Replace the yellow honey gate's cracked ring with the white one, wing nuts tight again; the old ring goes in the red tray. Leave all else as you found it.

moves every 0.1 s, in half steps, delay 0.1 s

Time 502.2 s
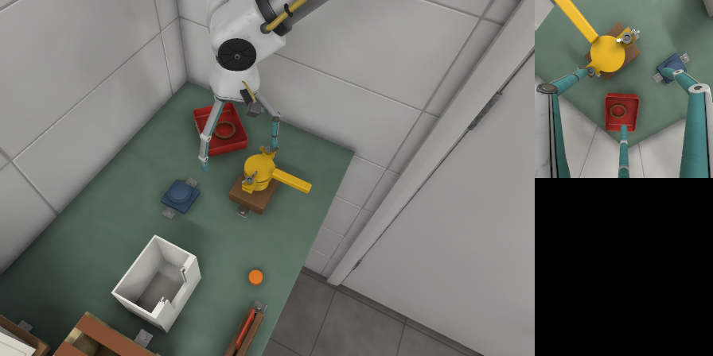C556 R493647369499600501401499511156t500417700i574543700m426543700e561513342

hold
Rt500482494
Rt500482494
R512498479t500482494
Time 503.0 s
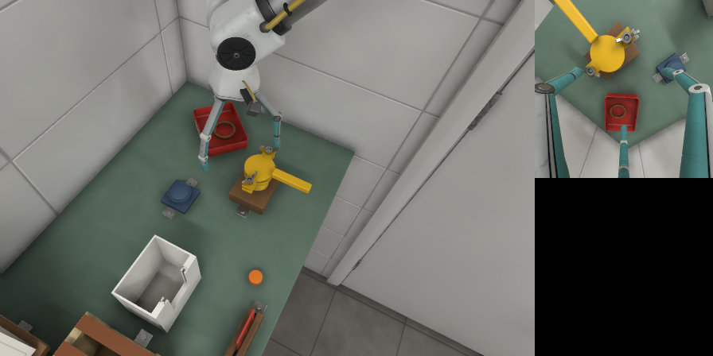C556 R493647369499600501401499511161t500410698i574543700m426543700e561513342

R503476512t500491497
R499458510t500509503
R501432506t500515505
R502410504t500514504
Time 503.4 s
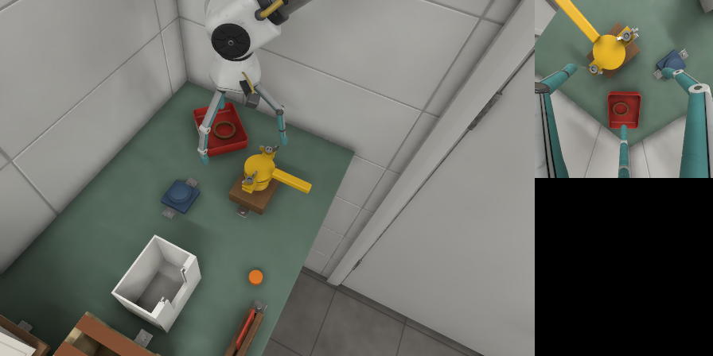C556 R493643371500600500401500515165t500403696i574543700m426543700e561513342

R502402500
R502408498t500503501
R502428498
R502448496
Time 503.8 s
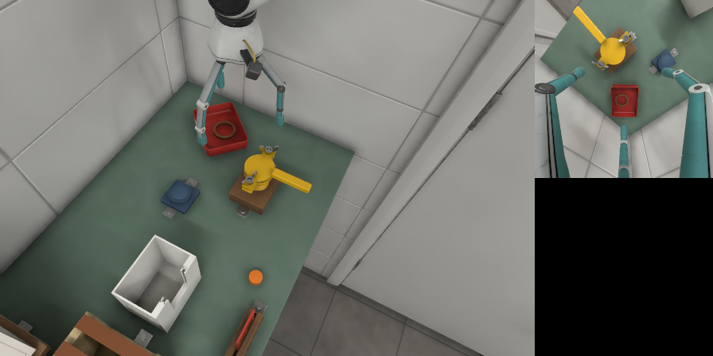C556 R493629372500600500401500516158t500414699i574543700m426543700e566507341

R502468498
hold
hold
hold
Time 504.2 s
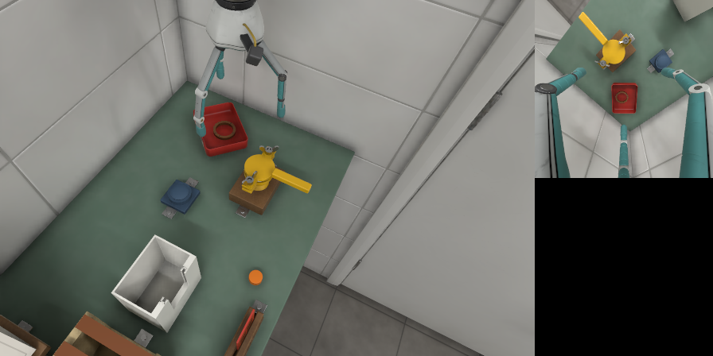C556 R493624372500600500401500516158t500414700i574543700m426543700e568505340

hold
hold
hold
hold
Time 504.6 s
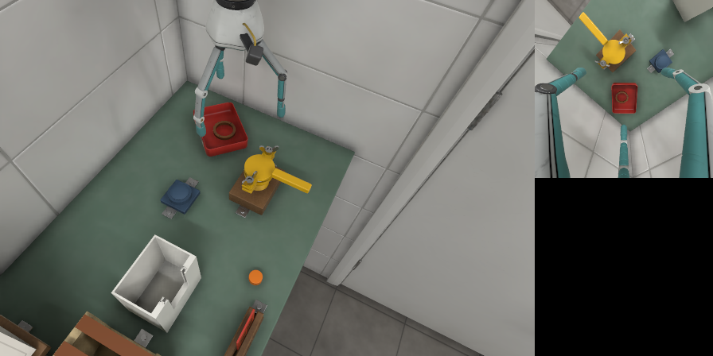C556 R493624372500600500401500516158t500414700i574543700m426543700e568505340

hold
hold
hold
hold
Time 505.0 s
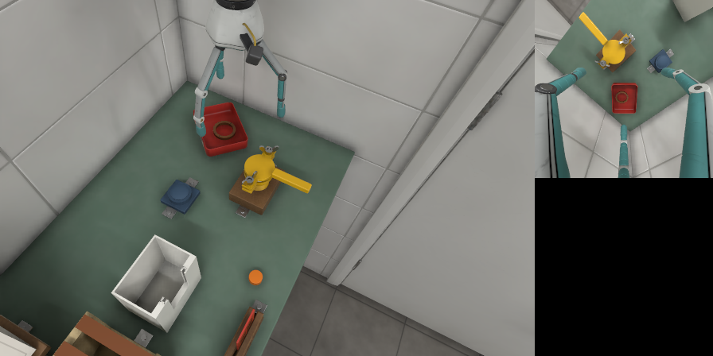C556 R493624372500600500401500516158t500414700i574543700m426543700e568505340

done
